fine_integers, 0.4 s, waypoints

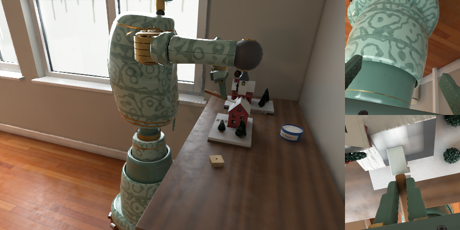R 357 -43 992, 21 -5 -98, -25 -97 0, 13. L 45 292 626, -1 -58 -82, 100 0 -1, 110. Base. Camera 204 -1008 1323, -7 91 -41, 100 9 1
35688,-4347,99151,30711,-3962,3442,1276,4456,29202,62619,18754,18726,-6018,11000,0,0,0

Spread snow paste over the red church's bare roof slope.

35786,-3423,98832,30746,-3968,3310,28,4468,29197,62620,18754,18727,-6022,11000,-9,4,0
